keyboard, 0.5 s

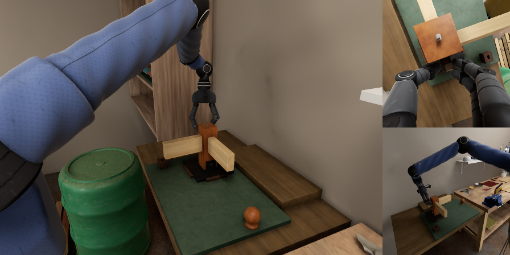R 48 424 1043, -3 96 -28, -100 -2 3, 23, tips 0 -24 177, 15 22 178, -15 22 178. Base. Camera 606, -1 38 93, 100 2 0

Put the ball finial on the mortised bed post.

> d10 r72 s17 i16 q9 l4 z49 thumb 0 -27 0 index 0 29 0 middle 0 28 0
